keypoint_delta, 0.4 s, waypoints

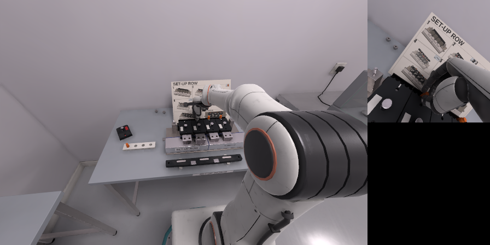R 85 521 632, 0 100 9, -11 -9 99, 3, tips 22 54 176, 34 79 178, 9 78 178, -14 61 80, -31 60 72. Base. Head -6 42. Camera 1457, 0 67 74, 100 0 0

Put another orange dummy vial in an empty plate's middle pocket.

R500502500500500505501501496t500503499i500499499m500498499r500500500l501500500 B500500500
